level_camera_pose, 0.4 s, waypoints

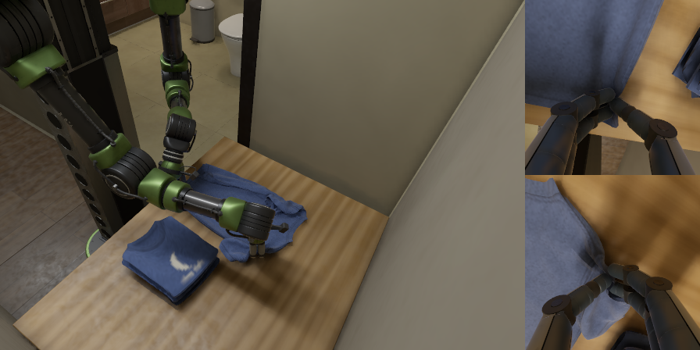R 63 863 499, 9 99 -7, 3 -7 -100, 0, tips 0 -9 145, 12 3 147, -12 2 146. L -205 870 689, 2 100 -9, -35 -8 -93, 0, tips 0 6 146, 12 -6 148, -12 -5 146. Base. Camera 903, 7 73 68, 100 -9 0
R516716375509599493503493400000t500500500i500500500m500500500 L449717422502600491465492407000t500500500i500500500m500500500 B500500500

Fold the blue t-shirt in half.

R518711379506599485486486402000t500510496i500492496m500494497 L450714425496599483463483409000t500479488i500519491m500513493 B500501500
